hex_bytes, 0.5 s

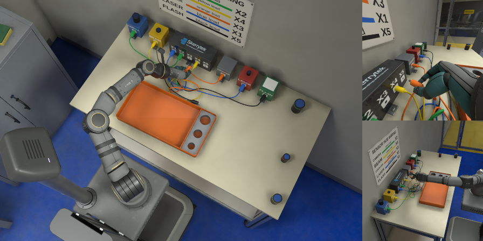R -26 1524 787, 40 72 57, 82 0 -58, 4, tips 14 26 104, 13 49 105, 6 37 53. Base. Camera 1619, -3 94 34, 100 3 0

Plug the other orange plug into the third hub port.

78E6DDA9D8897F4760FFF8047F680C7FE7F9806800800800800800800
